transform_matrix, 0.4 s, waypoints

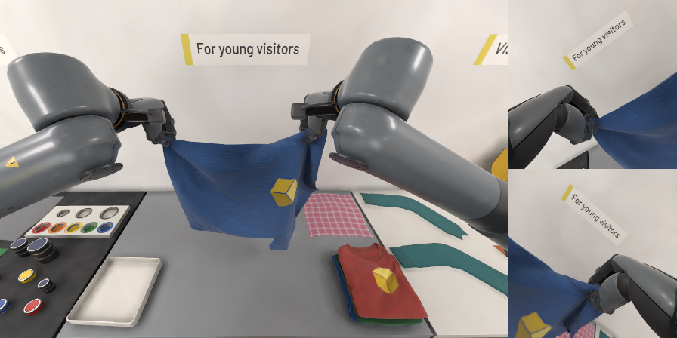R 543 -119 1268, 35 2 -94, 94 4 35, 0, tips 16 44 121, 24 57 124, 6 56 124, -13 51 121. L 541 192 1259, 36 -6 -93, -93 -4 -35, 0, tips 16 -45 121, 24 -57 124, 6 -56 123, -13 -52 121. Base. Head 0 35. Camera 138 0 1466, 82 0 -58, 0 -100 0
right matrix: -0.048 0.937 0.345 0.543 0.999 0.043 0.021 -0.119 0.004 0.346 -0.938 1.268; gripper: 0.000; thumb: 0.016 0.044 0.121; index: 0.024 0.057 0.124; middle: 0.006 0.056 0.124; ring: -0.013 0.051 0.121
left matrix: 0.014 -0.935 0.356 0.541 -0.998 -0.037 -0.059 0.192 0.068 -0.354 -0.933 1.259; gripper: 0.000; thumb: 0.016 -0.045 0.121; index: 0.024 -0.057 0.124; middle: 0.006 -0.056 0.123; ring: -0.013 -0.052 0.121
base: 0.000 0.000 0.000
head: 0.001 0.612

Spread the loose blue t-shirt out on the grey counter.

right matrix: -0.003 0.942 0.335 0.541 1.000 0.005 -0.007 -0.120 -0.008 0.335 -0.942 1.261; thumb: 0.021 0.069 0.107; index: 0.022 0.038 0.116; middle: 0.006 0.046 0.120
left matrix: 0.002 -0.937 0.349 0.540 -1.000 0.000 0.004 0.194 -0.003 -0.349 -0.937 1.266; thumb: 0.021 -0.071 0.106; index: 0.022 -0.037 0.115; middle: 0.006 -0.049 0.120
head: 0.001 0.614
